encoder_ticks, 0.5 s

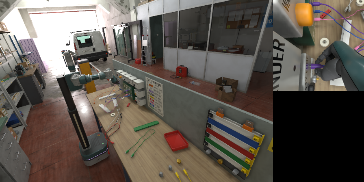R joints 90 13 -98 90 -113 98 20, 589 20 1059, 60 20 -78, -27 -86 -43, 0, tips 8 36 124, 16 58 126, 7 45 63, -10 43 56, -22 42 51. Torso joints 800. Base. Camera 2 -1700 1763, 40 81 -44, 86 -49 -11
3068,2199,929,3071,757,3165,2278,0,8,36,124,16,58,126,7,45,63,-10,43,56,-22,42,51,800,0,0,2048

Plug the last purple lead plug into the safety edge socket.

3068,2193,926,3050,752,3158,2264,0,19,58,116,20,33,115,7,45,63,-10,43,55,-21,42,51,800,0,0,2048
